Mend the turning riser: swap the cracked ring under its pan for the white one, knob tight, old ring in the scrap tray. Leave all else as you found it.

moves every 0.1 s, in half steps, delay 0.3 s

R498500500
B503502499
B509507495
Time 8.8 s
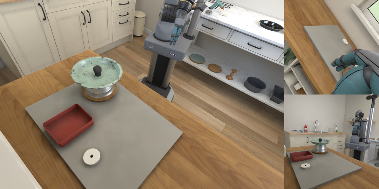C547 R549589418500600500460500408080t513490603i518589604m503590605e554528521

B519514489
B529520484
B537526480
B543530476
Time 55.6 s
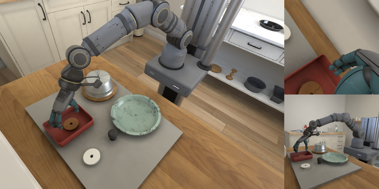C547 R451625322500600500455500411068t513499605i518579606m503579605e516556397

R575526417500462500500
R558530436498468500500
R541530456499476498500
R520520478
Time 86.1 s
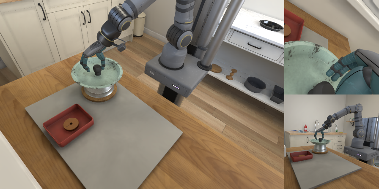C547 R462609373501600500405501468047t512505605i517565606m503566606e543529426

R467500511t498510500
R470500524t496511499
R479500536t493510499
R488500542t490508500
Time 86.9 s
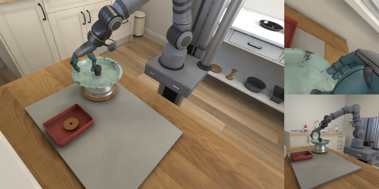C547 R455609372500600500405500469036t521518603i517568606m503567605e538530424

R531500489t498488500
R526500477t501492500
R516500469t504494500
R504500464t506497501
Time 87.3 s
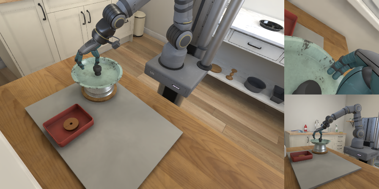C547 R457609377501600500405500468040t507515604i517568606m503568605e542529426

R491500467t507501501
R482500471t508504501
R471500483t507508501
R466502496t504510500
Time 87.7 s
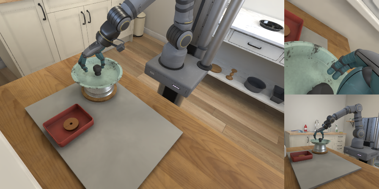C547 R462609373500600500405500468053t506502604i517568606m503568605e543529426

R466502513t501510500
R472500524t498509500
R480500534t495508500
R488500542
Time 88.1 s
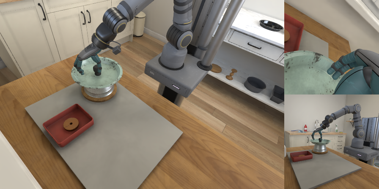C547 R459609369501600500405501468051t517503604i517568606m503568605e539530423

R502502544t488501500
R516504537t488494501
R528504521t487489501
R534504506t491485501
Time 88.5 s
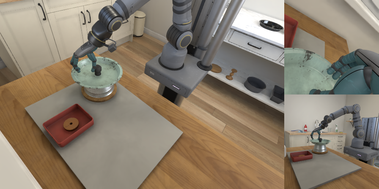C547 R455609372500600499405500468037t523518604i517568606m503568605e538530424

R533502489t496484500
R528502478t501487500
R516500469t505494500
R504500466t507498500
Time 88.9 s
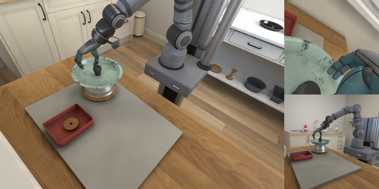C547 R458609377500600500405500468039t506516604i517568606m503568605e542529426

R491500467t507502501
R482500473t506504501
R471500483t505506501
R467502499t503508500
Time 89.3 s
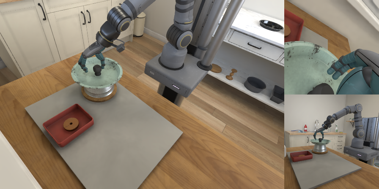C547 R462609373500600500405500468053t508502604i517568606m503568605e543529426

R468500513t500508500
R470500524t497509500
R480500534t494508500
R488502542
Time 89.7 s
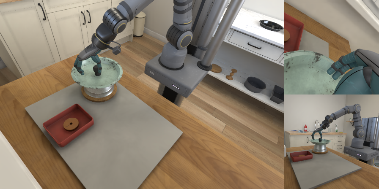C547 R459609369501600500405501468052t517503604i517568606m503568605e539530423

R502502544t487502500
R516504537t487495500
R530504521t487489500
R536504506t492486501
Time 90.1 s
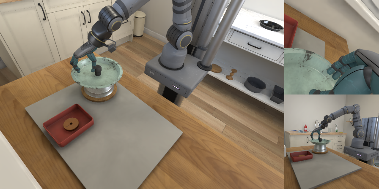C547 R455609371500600500405500468040t524515604i517568606m503568605e538530424

R537502492t497485501
R537500484t502490501
R532500487t505495500
R528500496t506501500
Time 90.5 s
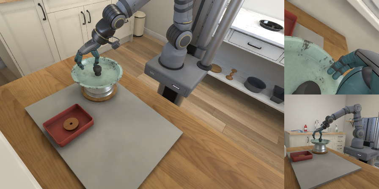C547 R458609377500600500405500468040t506515603i517568606m503568605e542529426

R516500502t505504500
Rt503505500
hold
hold
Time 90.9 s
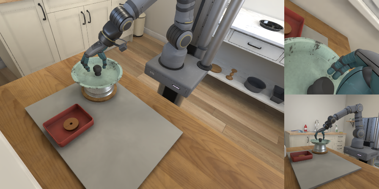C547 R464609375500600500405500468049t509506604i517568606m503568605e545528427

hold
R483500519
R468500533
R463500526
R475500502
